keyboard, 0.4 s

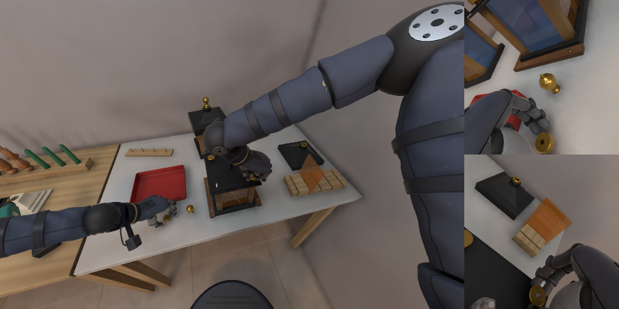R 68 412 312, 0 100 0, 96 0 30, 17, tips 15 30 124, 24 64 125, 5 61 124, -11 43 56, -22 41 51. L -242 573 245, 2 100 5, -63 5 -78, 34, tips 15 -22 125, 24 -71 125, 6 -71 125, -10 -40 66, -21 -39 59. Base. Head 0 45. Camera 590, 0 70 71, 100 0 0

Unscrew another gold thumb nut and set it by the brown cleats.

R> q45 x14 thumb -1 -9 4 index 1 5 2 middle 1 4 2 L> z3
